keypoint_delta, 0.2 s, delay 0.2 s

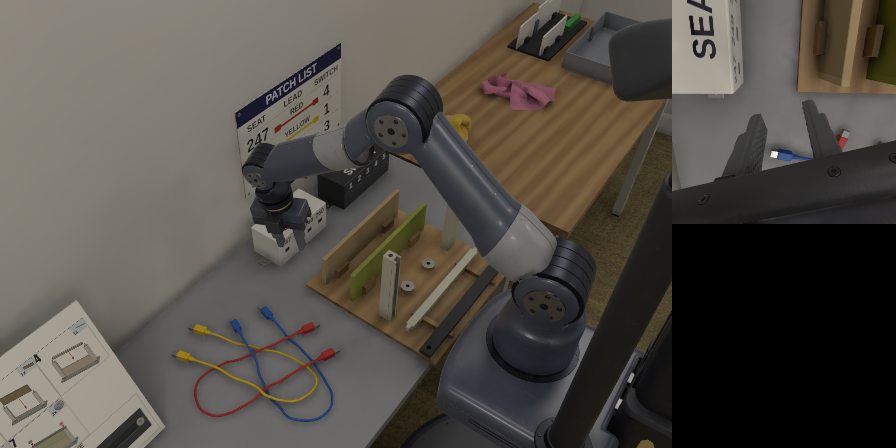R -96 1007 973, 17 98 7, 94 -13 -32, 37. Base. Camera 1135, 0 70 71, 100 0 0

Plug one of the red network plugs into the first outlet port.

R508515406526493529491502489 B500500500
